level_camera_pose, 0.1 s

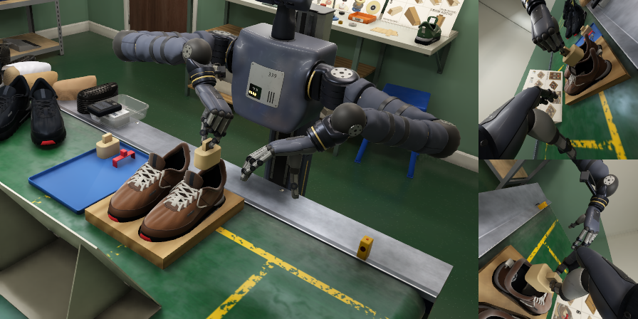R -23 592 1063, -24 91 -33, 81 0 -59, 3, tips 16 33 124, 16 56 126, 7 45 63, -10 43 56, -22 42 51. L 124 606 915, -26 92 -31, 95 18 -26, 96, tips 15 12 123, 21 -106 124, 4 -106 125, -13 -107 122, -28 -104 102. Base. Camera 1608, 4 51 86, 100 -9 0
R494648516476591467581500441003t500500500i500500500m500500500r500500500l500500500 L531652479474592469595518474096t500500500i500500500m500500500r500500500l500500500 B500500500

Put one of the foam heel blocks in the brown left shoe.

R495656516478592466581498441000t501509497i502491497 Lt501499501
